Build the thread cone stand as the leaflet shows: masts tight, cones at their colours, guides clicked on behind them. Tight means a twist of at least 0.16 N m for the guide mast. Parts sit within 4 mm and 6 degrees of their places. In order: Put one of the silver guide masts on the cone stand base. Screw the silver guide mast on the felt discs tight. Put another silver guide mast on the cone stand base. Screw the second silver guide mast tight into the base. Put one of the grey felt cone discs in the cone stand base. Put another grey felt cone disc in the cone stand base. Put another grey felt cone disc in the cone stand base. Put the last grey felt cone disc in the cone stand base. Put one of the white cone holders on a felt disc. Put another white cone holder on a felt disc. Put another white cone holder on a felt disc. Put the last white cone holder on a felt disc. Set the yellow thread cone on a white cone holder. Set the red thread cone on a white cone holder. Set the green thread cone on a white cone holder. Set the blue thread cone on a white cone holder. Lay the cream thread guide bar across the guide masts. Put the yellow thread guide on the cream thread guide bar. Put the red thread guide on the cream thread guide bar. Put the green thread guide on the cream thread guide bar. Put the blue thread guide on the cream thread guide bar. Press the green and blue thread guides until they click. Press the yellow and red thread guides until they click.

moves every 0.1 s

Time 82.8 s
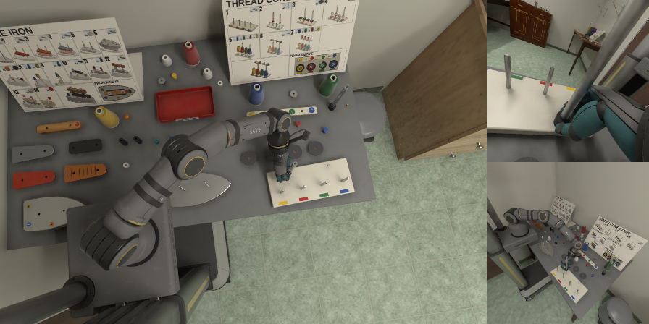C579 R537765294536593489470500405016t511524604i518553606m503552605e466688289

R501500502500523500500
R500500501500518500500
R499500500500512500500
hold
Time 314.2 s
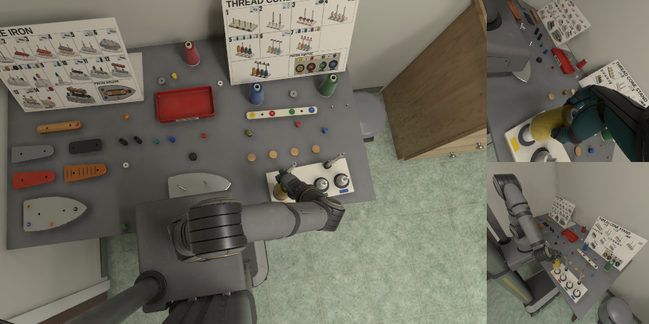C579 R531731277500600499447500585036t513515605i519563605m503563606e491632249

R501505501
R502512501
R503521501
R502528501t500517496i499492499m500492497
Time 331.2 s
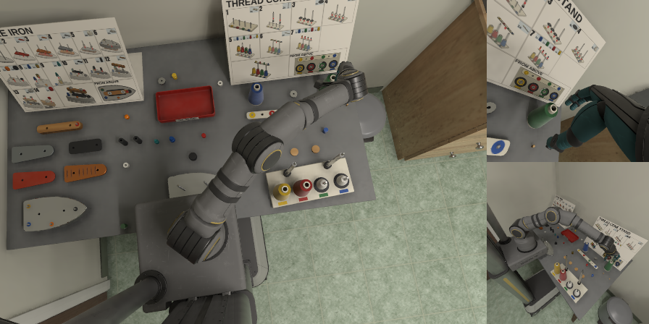C579 R573734364499600499535501594062t512502605i518576606m503577606e508667291

R503528533500511499500
R501526517500508499500
hold
hold
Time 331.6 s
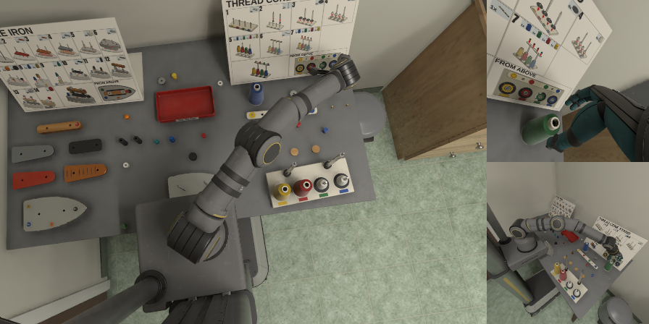C579 R574742372500600499544501590062t512502605i518576606m503577606e509679296

hold
R500501500
hold
hold
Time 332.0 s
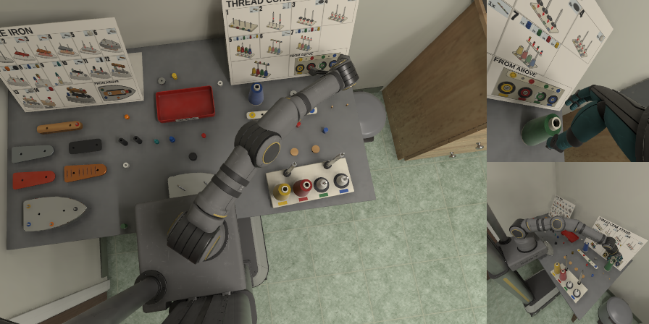C579 R574743372500600499544500590062t512502605i518576606m503577606e509679296

hold
R500500499
hold
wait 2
R500505500
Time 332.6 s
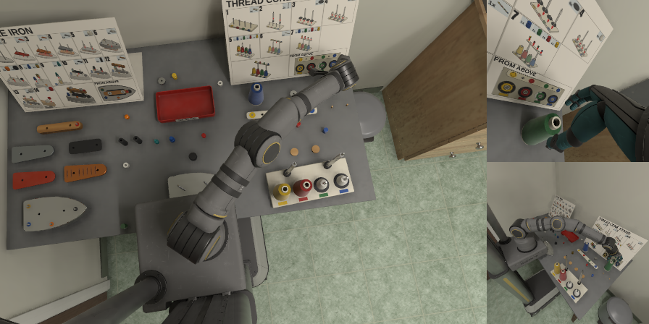C579 R574743372500600500544500590062t512502605i518576606m503577606e509679296

R500512499
R500520499
R500524499
R500524500
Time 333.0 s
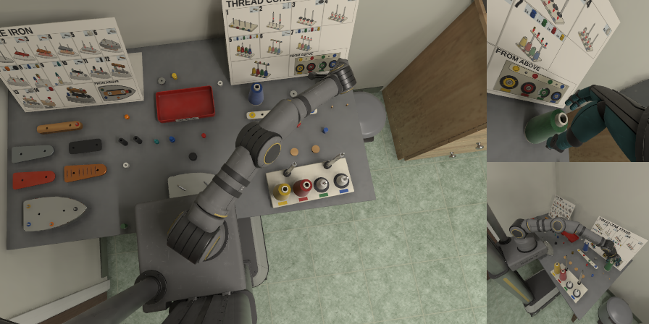C579 R574749372500600499544501590062t512502605i518576606m503577606e509681296

R499521500
R499515500
R499511500t500502500i500498500m500497500
R500507500t500508500i500492500m500492500
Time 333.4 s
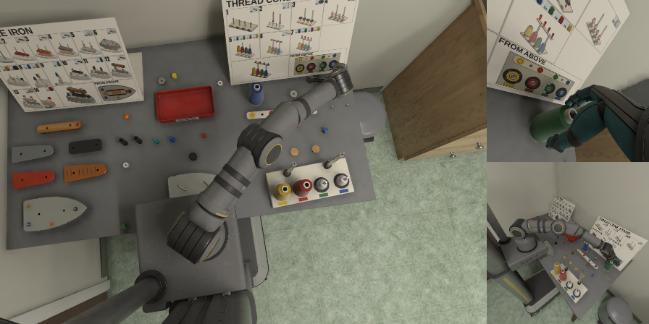C579 R574754372500600499544500590060t513503605i518575606m503575606e510684296

R500505500t500511500i500489500m500488500
Rt500511500i500489500m500488500
Rt500510500i500488500m500487500
Rt500510500i500494500m500494500
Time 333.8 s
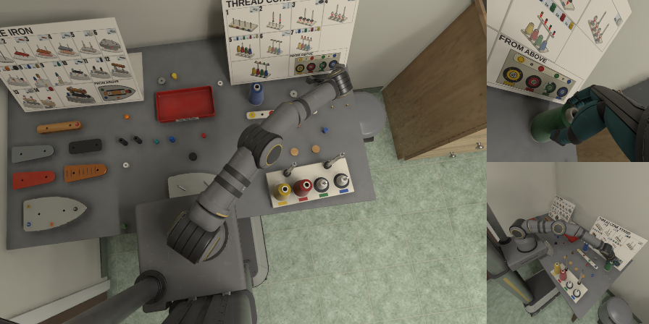C579 R574755372500600500544500590038t512512605i518563606m503562606e510685296

Rt500502499i500498499m500499499
Rt501509498i499495498m500499498
Rt501515497i499491498m500496498
R499491500t501516497i499490498m500495498
R499476500500499500500t501517497i499488498m500493498
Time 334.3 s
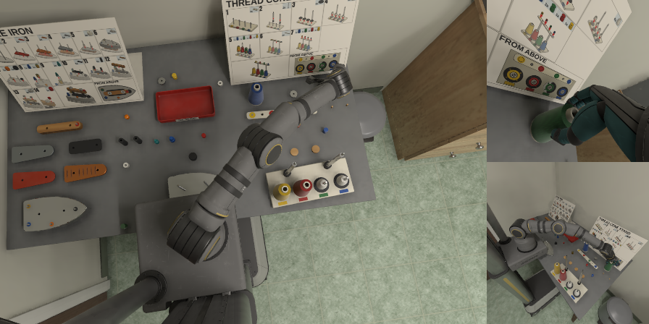C579 R574754372500600499544501590037t513514604i518563605m503563605e510685296

R497457499501496500500
R494441497500492500500m501493499
R488434490500488500500e489455491
R479434482500485500500
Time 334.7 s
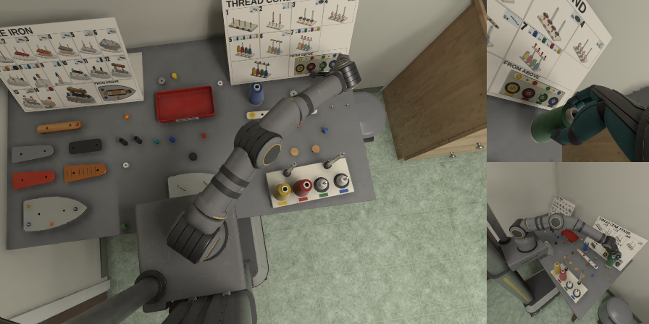C579 R572737370500600500536500593036t513513604i517563605m503562605e509675294

R469441472500483500500
R461453461500481500500
R456467452499479501500
R456478444499479501500
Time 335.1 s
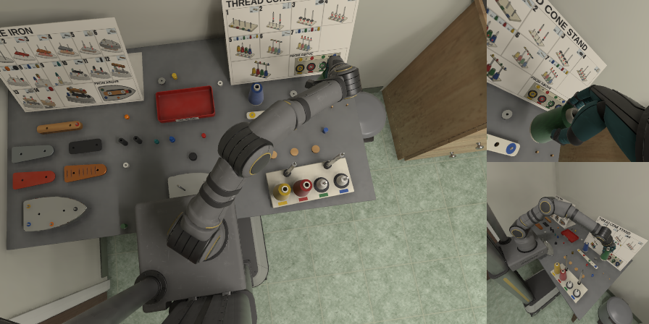C579 R563723360501600500519500598036t513513604i517563605m503562605e502654286

R459484439499479501500
R464487434499480501500
R471487431499480501500
R479486429499480500500
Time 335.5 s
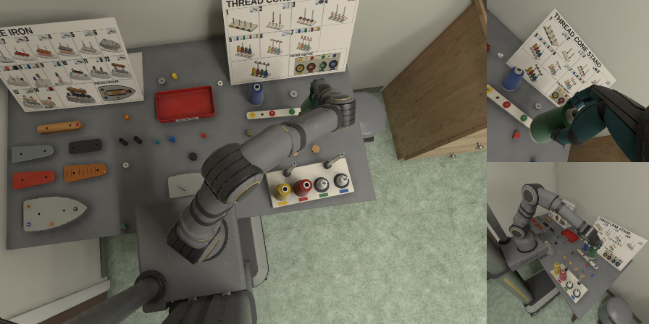C579 R550718337501600500495500600036t513513604i517563605m503562605e496640272

R488482428499480501500
R496479428499480501500
R505476429499480501500
R514475430499480501500
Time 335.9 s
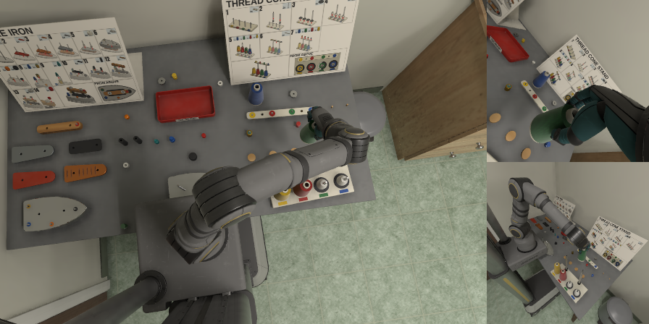C579 R549711314501600500473500596036t513513604i517563605m503562605e493635261

R522478432499480501500
R529483433499479501500
R533498439500478500500
R535518447500477500500
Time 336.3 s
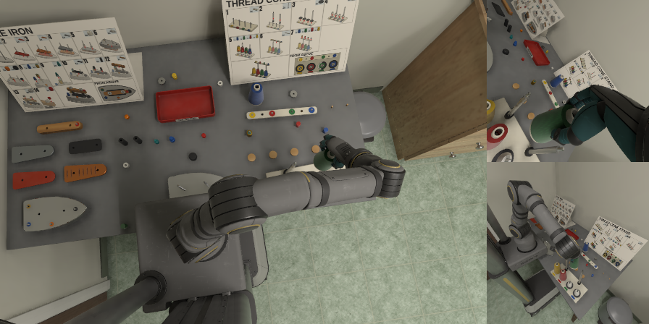C579 R558707294501600500451500587036t513513604i517563605m503562605e498636259

R530539460499479500500
R522553474499482500500
R513556486499487500500
R506552494500491500500
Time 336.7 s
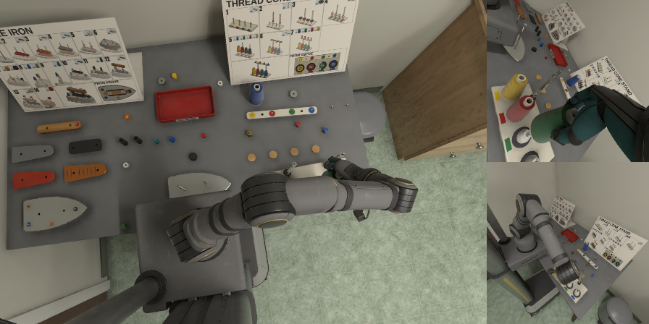C579 R566723285500600500435500576036t513513604i517563605m503562605e512645261

R502539497
R500523499
hold
hold
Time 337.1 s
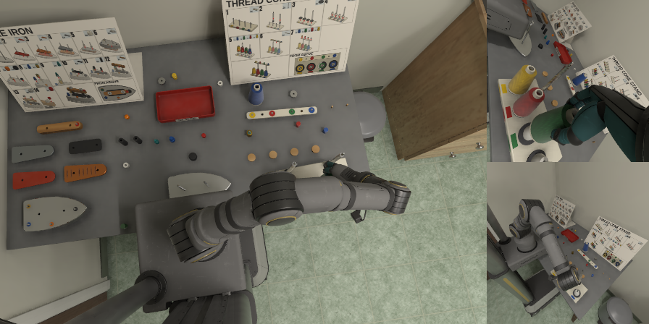C579 R566731284500600500433500575036t513513604i517563605m503562606e516649262

hold
Rt500517497i500489498
hold
hold
hold
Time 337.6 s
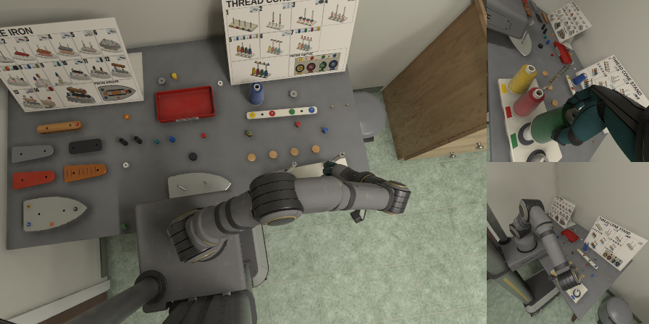C579 R566731284500600500433500575036t512513604i518562605m503562606e516649262

R500499502
hold
hold
R499499501
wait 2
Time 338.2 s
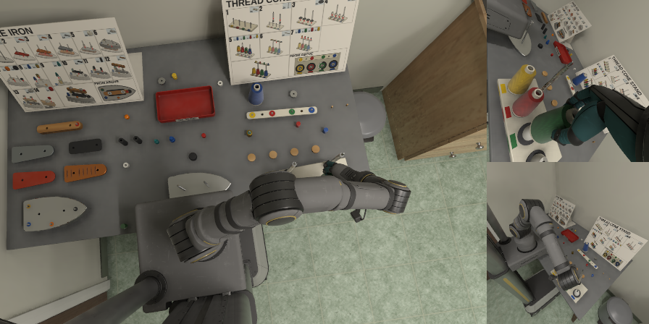C579 R566731285500600500433500575036t512513604i518562605m503562606e516649262

R499505500
R499512500
R499522500e506509506
R499529500
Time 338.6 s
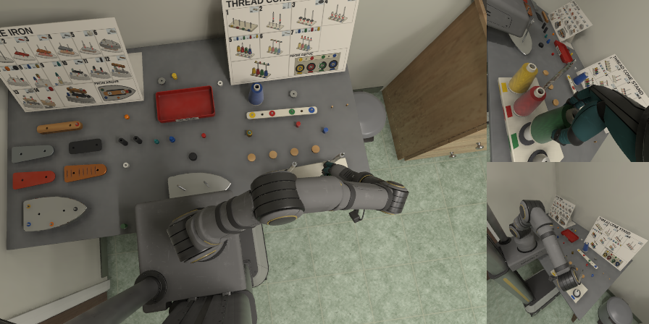C579 R566734285500600500433500575036t512513604i518562605m503562606e517650263

R499532501
R499531500t502517497
R499526500
R499521500
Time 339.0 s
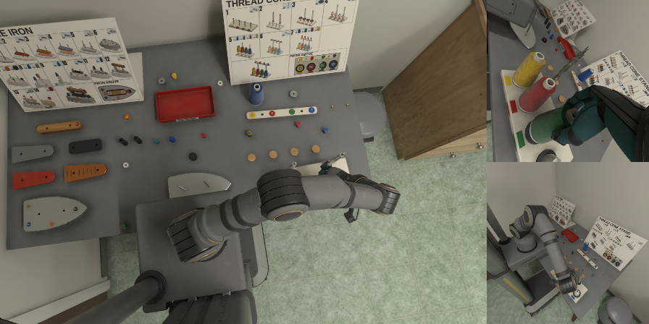C579 R566744284500600500433500575036t512513604i518562605m503562606e520655265

R500515501
R500512501t502513498i499492499m500495499
R500508501t501504500i500497500m500498500
Rt500499500i500501500m500501500
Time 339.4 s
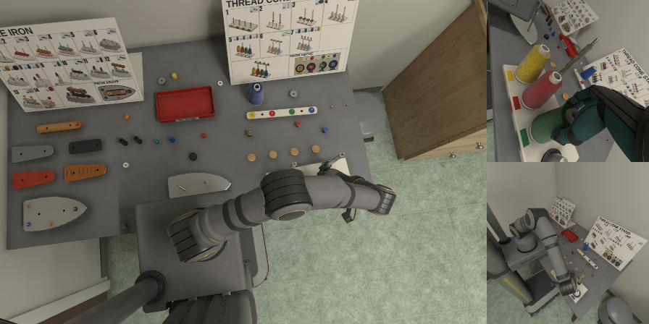C579 R566748284500600500433500575037t512513604i518563605m503563606e521657265

R499502501t499499500i500501500m500501500
Rt499499500i500502500m500502500
Rt500498500i500502500m500503500
Rt500495500i500506500m500507500
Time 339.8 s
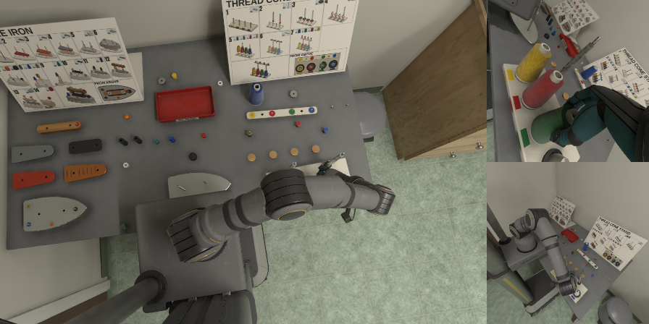C579 R566749285500600500433500575042t512511605i518565606m503565606e522657265

Rt501489500i500511500m500511500
Rt501491500i500510500m500510500
Rt501495500
R500497500
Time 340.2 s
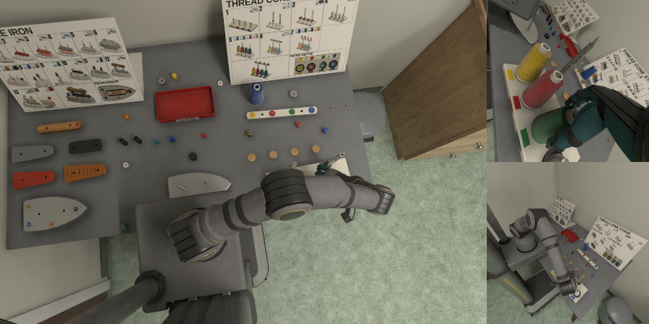C579 R566749285500600500433500575061t513501605i518575606m503576606e522657265

R500486500
R499471501t500501500
R493458508500502500500i499501500
R486452516500505500500
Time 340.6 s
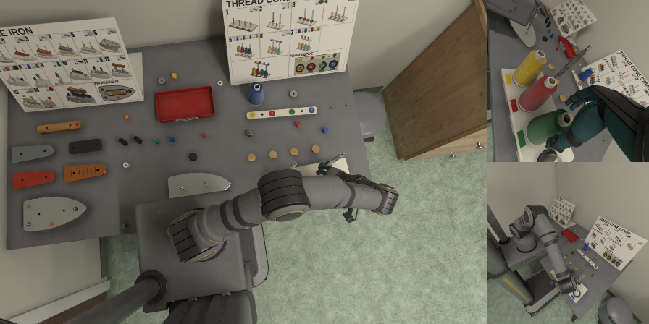C579 R565742285501600500434500575062t513502605i518576606m503577606e519653264

R475458530500507500500
R466469541500508500500
R460481550500508501500
R457489554500507501500
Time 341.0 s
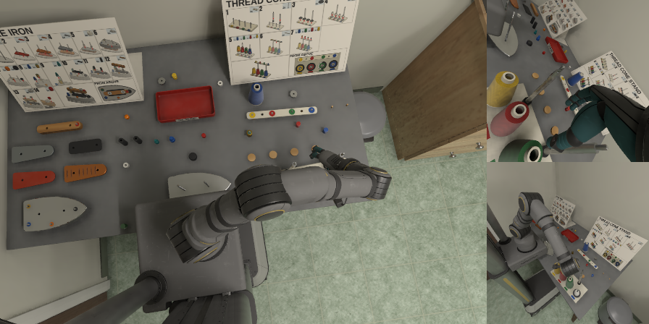C579 R556731296501600500440501580062t513502605i517577606m503577606e508644265

R457495557500506501500
R457499557500505500500
R458502558500505500500
R459504558500505500500
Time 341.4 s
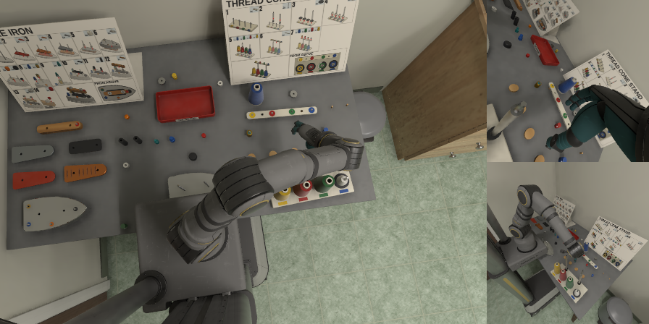C579 R542730314501600500445501584062t513502605i517577606m503577606e500640267

R460505558500506500500
R461507559500506500500
R461508559501506500500
R461510559501505500500
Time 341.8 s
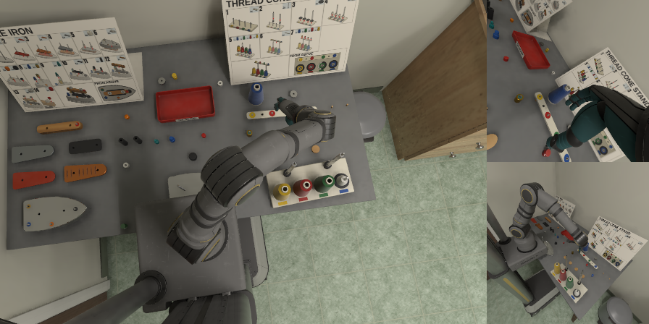C579 R531732330500600499450501587062t513502605i517577606m503577606e495640271

R462512559501505500500
R464514559501506500500e490512527
R467515557501507500500
R470515552501507500500
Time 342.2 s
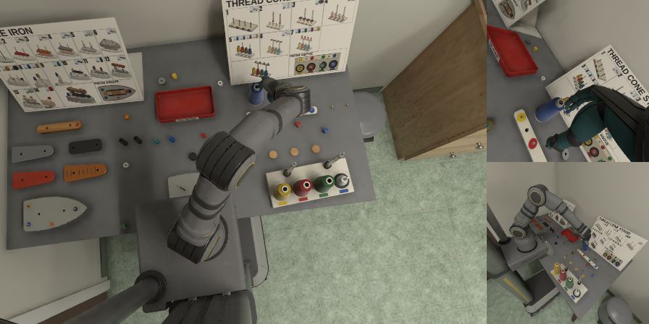C579 R517736351500600499456500590062t513502605i517577606m503577606e492643279

R477517542500507500500
R483517531500506500500
R491514519
hold
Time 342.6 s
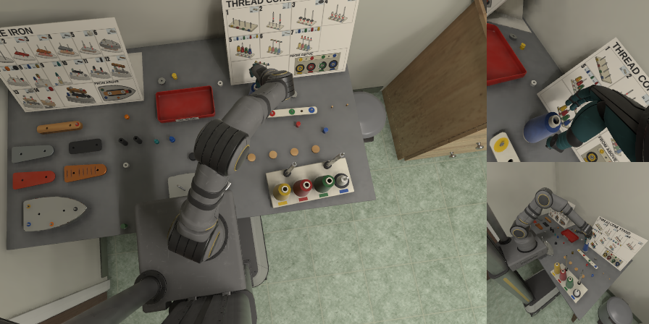C579 R511742362500600499463501593062t513502605i517577606m503577606e491648286

R499503503501501500500
hold
hold
hold
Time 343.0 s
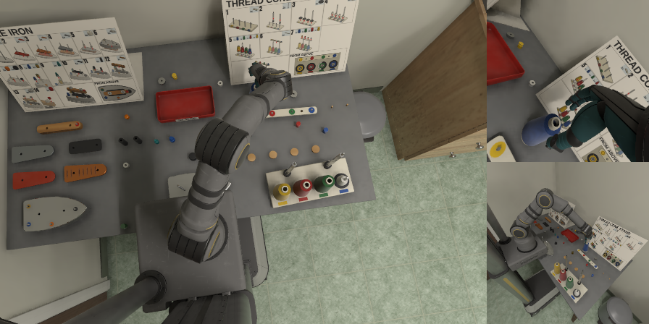C579 R510742363500600500463500593062t513502605i517577606m503577606e491648286

R500505500
R500512500
R500520499
R501525499
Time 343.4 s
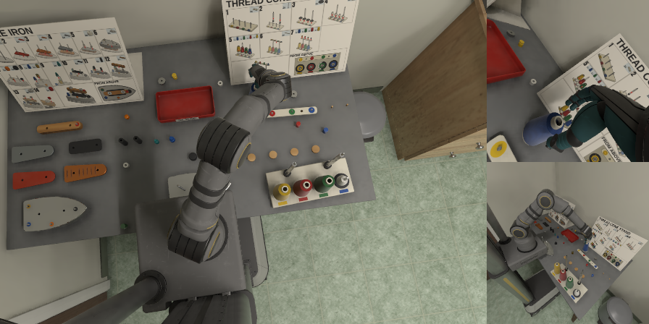C579 R511745363500600500463500593062t513502605i517577606m503577606e492650287

R501524499
R501521500
R500516500
R500512500t500502500i500499500m500498500
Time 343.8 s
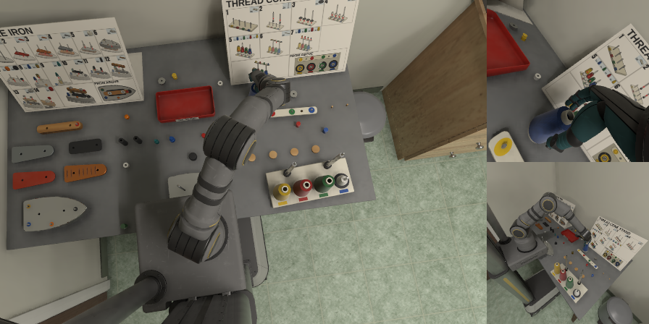C579 R511753363500600500463500593062t513502605i517577606m503577606e494653290

R500508500t500508500i500493500m500492500
Rt500512500i500490500m500488500
Rt500511500i500490500m500488500
Rt500510500i500489500m500487499
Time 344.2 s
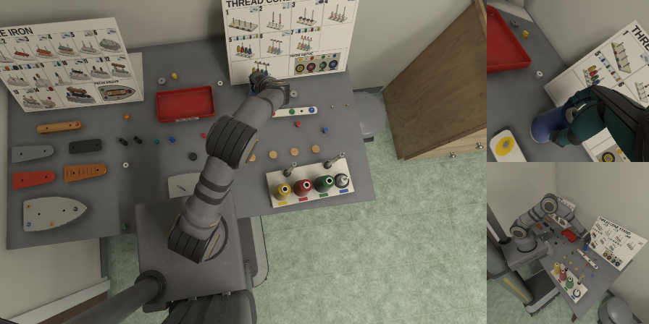C579 R511755363500600500463500593042t513512605i517568606m503566606e495654290

Rt500510500i500489500m500494499
Rt500501500i500499500m500498499
Rt500508499i500497499m500497499
R500501500t501515497i500493498m501495498
R500493500t501516497i500491498
R500478500t501518496i500489498m501491498
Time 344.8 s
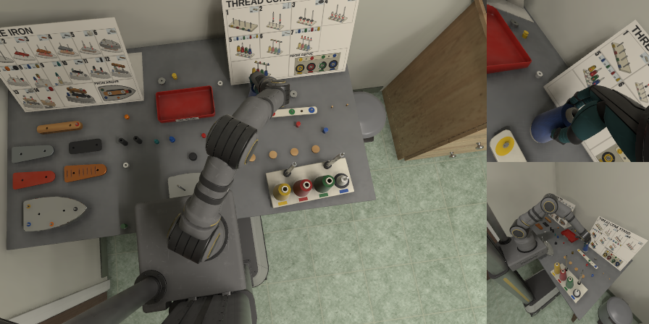C579 R511755363500600500463500593037t513514605i518564605m504563605e495654290

R504460499i500488498
R512446495500501500500m500491498
R524442490500503500500
R537447483500507500500
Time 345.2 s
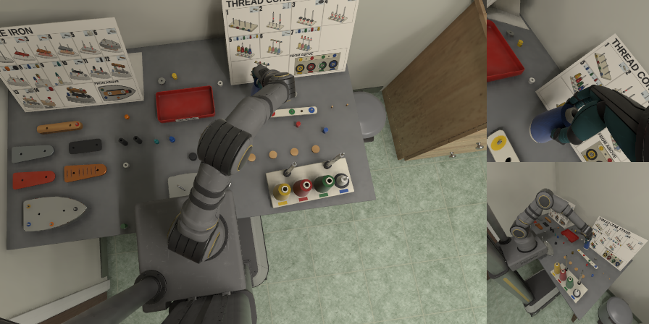C579 R514740362500600500464500593036t513514605i518563605m504562606e492647285

R549458477500509500500
R557471471499510500500
R561482468499511500500
R563490466499510500500
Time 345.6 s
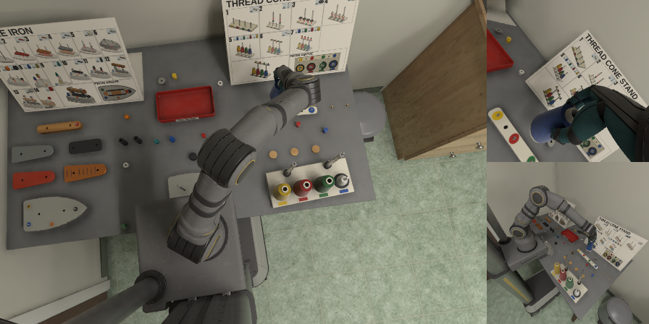C579 R530729354500600500474500597036t513514605i518563605m503562606e494644279

R563496464500510500500
R563500462500510500500
R562503460500510500500e522510496
R560504459500510500500
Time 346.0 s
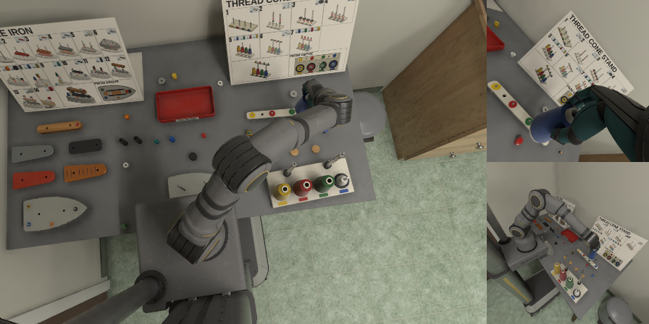C579 R548728344500600500484500599036t513514605i518563605m503562606e501646277

R558504457500510500500
R557502454500511499500
R554500451500511499500
R551497448500512499500
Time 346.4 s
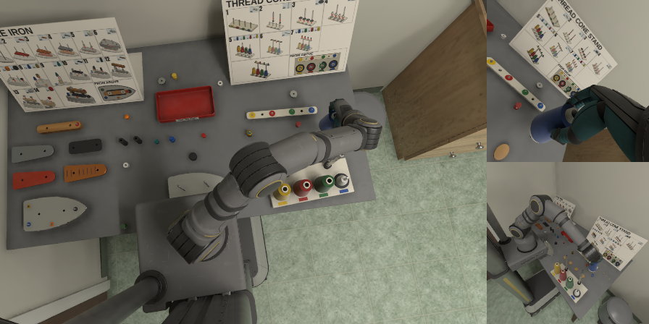C579 R570729328500600500497500600036t513514605i518563605m503562606e508649275

R546494445500513500500t502518496i499490498
R541489442500514500500
R532484439500516500500
R520478436500518500500
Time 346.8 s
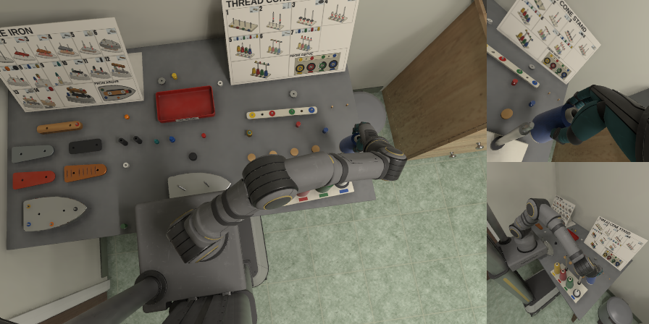C579 R584727310500600500512500599036t514514604i518563605m503562606e513650269

R506482439500518500500
R493493445499515500500
R487509459499510500500
R488523476
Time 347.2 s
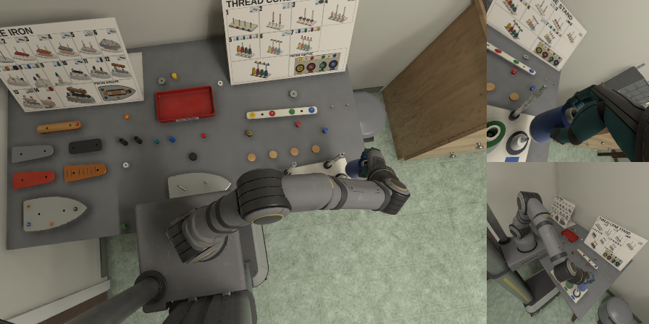C579 R585724291500600500529500596036t514514604i518563605m503562606e509644262

R493525489
R497518497500501500500
hold
hold
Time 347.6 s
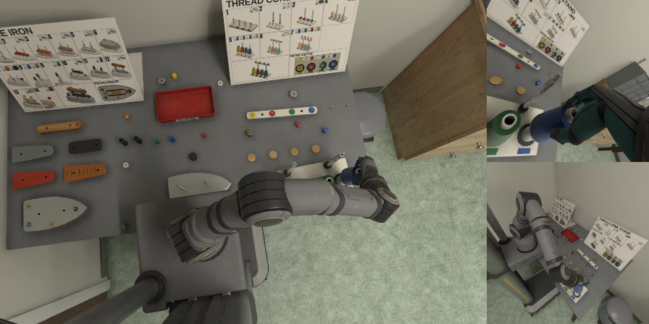C579 R583730289500600500531500595036t514514604i518563605m503562606e510644262

hold
hold
R500506500
R501512499
R501522499
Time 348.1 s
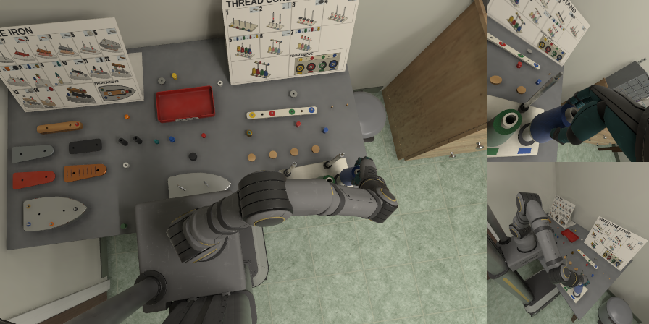C579 R583732288500600500531500595036t514514604i518563605m503562606e511645262

R501529500
R500532500e513514506
R500531501t500518497
R500527500
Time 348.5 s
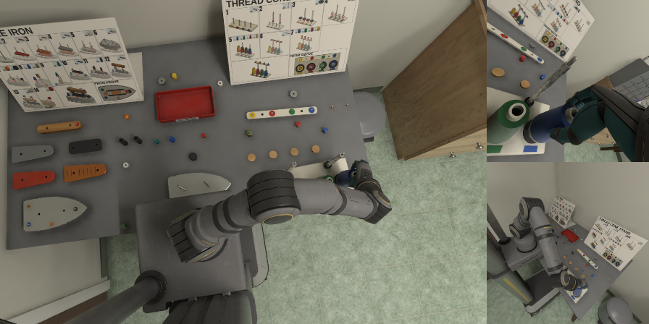C579 R583741288500600500531500595036t514514604i518563605m503562606e515649263

R499522501
R500516500
R499512501t500514498i499492499m500494499
R500507501t500505500i500497500m500498500
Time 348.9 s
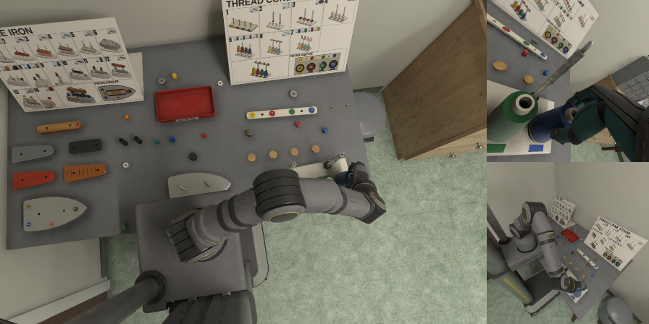C579 R583748288500600500531500595036t514514605i518563605m503562606e518652264

R499505501t500499500i500501500m500501500
Rt500499500i500501500m500501500
Rt500499500i500502500m500502500
Rt500498500i500502500m500502500
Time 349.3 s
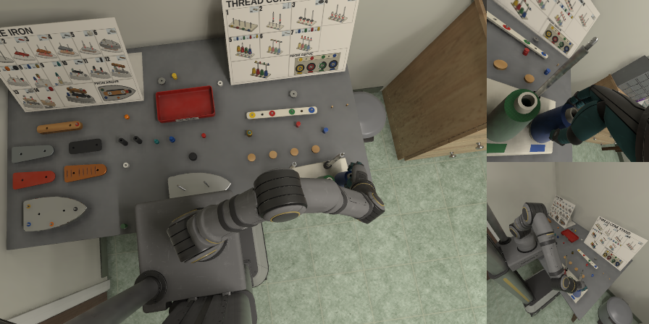C579 R583749288500600500531500595040t514511605i518565606m503564606e518652264

Rt500495500i500506500m500507500
Rt500490499i500510499m500512499
Ri500510499m500511499
Rt499494500i500506500
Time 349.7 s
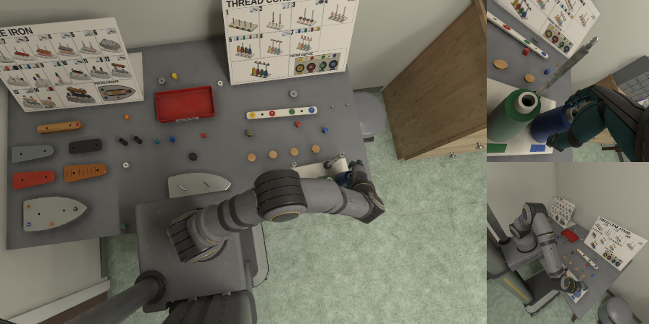C579 R583749288500600500531500595060t513503604i518575605m503575605e518652264

Rt499498500
R500495500
R500483500
R501469503500499500500t500504500i500497500m500496500
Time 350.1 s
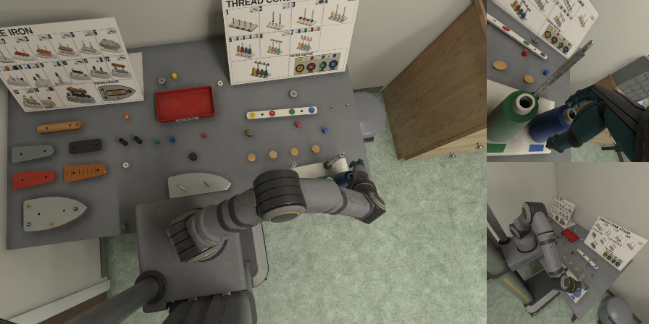C579 R583746288500600500531500595062t513502604i518576606m503577605e517652264

R504457511500497500500t500505500i500491500m500495500
R507455523500494500500t500505500i500496500m500495500
R508466540500491500500t500505500i500496500m500495500
R505483555499488500500t500505500i500497500m500495500
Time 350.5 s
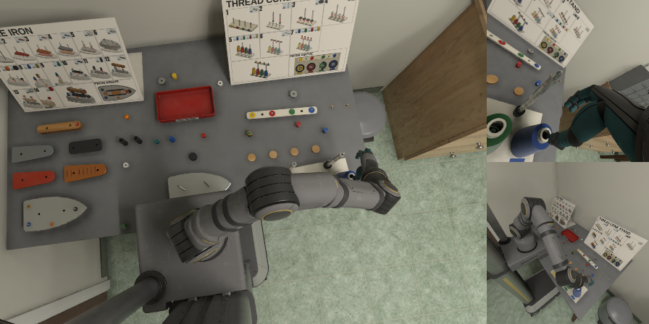C579 R585734296500600500524500597050t513508604i518570606m503570605e514648265

R497497564499488500500t500505500
R487506567500488500500t500504500m500499500
R476510564500490500500t500499500m500499500
R468512560501490500500t500502500i500498500m500498500
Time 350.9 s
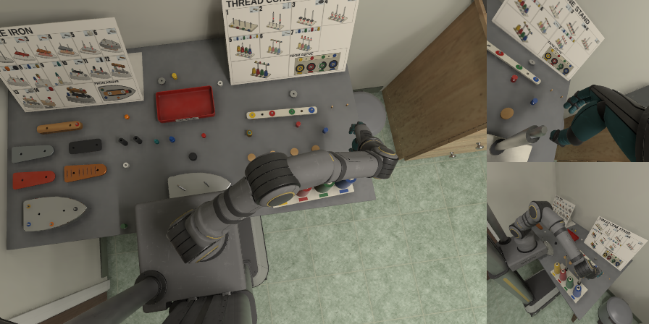C579 R581735316500600499512501599044t513511604i518568606m503568605e514653272

R460513555500491500500t500501500i500499500m500499500
R454515551500492500500t500501500
R450516547500492499500
R446516543500492499500e480495516
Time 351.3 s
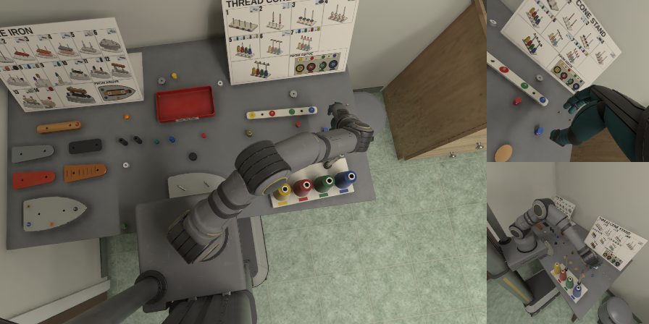C579 R567740332500600500502500600042t513512604i518567606m503567605e510653277

R444517538500492500500
R442519534500492500500
R442523530500492500500
R443526527500493500500
